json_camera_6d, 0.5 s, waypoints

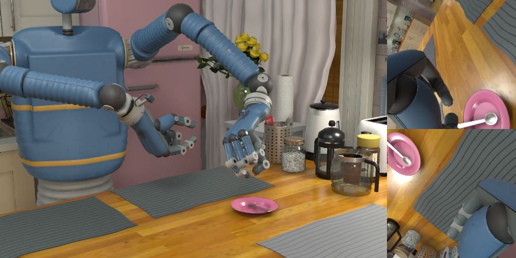R -12 12 1876, 75 -13 64, 4 99 16, 10, tips 26 49 198, 29 100 200, 11 70 120, -18 65 106. L 185 142 1729, 30 94 -16, 73 -12 68, 6, tips 30 -52 176, 32 -98 178, 11 -70 119, -18 -64 107. Camera 627, -1 -98 -22
{"right": {"position": [-0.012, 0.012, 1.876], "rotation": [0.655, 0.098, -0.749, 0.036, 0.986, 0.161], "gripper": 0.010, "thumb": [0.026, 0.049, 0.198], "index": [0.029, 0.100, 0.200], "middle": [0.011, 0.070, 0.120], "ring": [-0.018, 0.065, 0.106]}, "left": {"position": [0.185, 0.142, 1.729], "rotation": [-0.617, 0.317, 0.720, 0.727, -0.119, 0.676], "gripper": 0.006, "thumb": [0.030, -0.052, 0.176], "index": [0.032, -0.098, 0.178], "middle": [0.011, -0.070, 0.119], "ring": [-0.018, -0.064, 0.107]}}

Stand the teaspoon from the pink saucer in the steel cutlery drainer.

{"right": {"position": [-0.011, 0.013, 1.876], "rotation": [0.656, 0.098, -0.749, 0.036, 0.986, 0.161], "gripper": 0.010, "thumb": [0.026, 0.049, 0.198], "index": [0.029, 0.100, 0.200], "middle": [0.010, 0.070, 0.119], "ring": [-0.018, 0.065, 0.106]}, "left": {"position": [0.204, 0.227, 1.726], "rotation": [-0.594, 0.335, 0.732, 0.746, -0.111, 0.656], "gripper": 0.006, "thumb": [0.030, -0.052, 0.176], "index": [0.032, -0.098, 0.179], "middle": [0.011, -0.070, 0.118], "ring": [-0.018, -0.065, 0.106]}}
